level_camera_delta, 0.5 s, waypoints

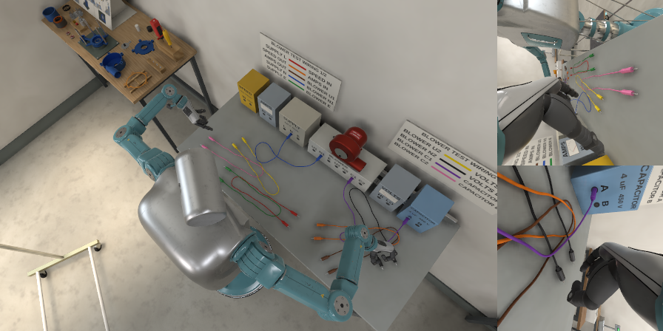R 415 1313 133, 15 76 -63, 97 0 22, 12, tips 17 28 106, 17 67 107, 6 43 74. L -335 1213 808, 60 77 23, -36 0 93, 72, tips 15 12 123, 15 -105 124, 6 -44 74. Base. Camera 1358, -10 91 41, 99 11 0

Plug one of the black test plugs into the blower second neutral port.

R504547497501501500500t501499501i501501500m500500500 L500500500500500500499t500500500i500500500m500500500 B500500500
